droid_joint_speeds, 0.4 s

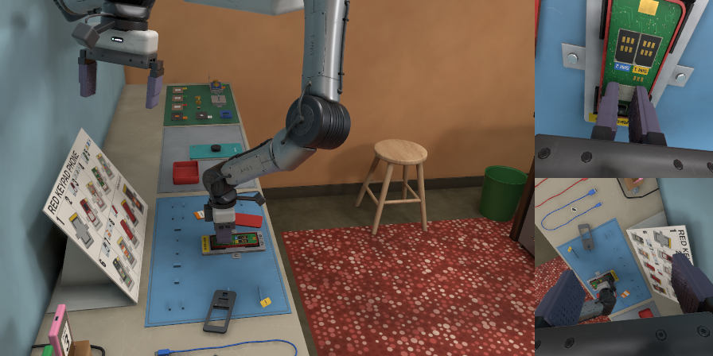R joints 73 -11 -74 70 -125 100 41, 527 168 517, 20 -3 -98, 52 -84 13, 94. L joints 27 21 -105 80 25 -56 -133, 209 90 30, 0 0 -100, 68 73 0, 15. Torso joints 679. Base. Camera 981 804 771, -71 -53 -48, -61 80 2

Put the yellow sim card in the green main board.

[0.00, 0.00, 0.00, 0.00, 0.00, 0.00, 0.00, 0.00, 0.04, 0.06, 0.00, 0.17, 0.00, -0.10, 0.03, 0.62, 0.000, 0.000, 0.000, 0.000]
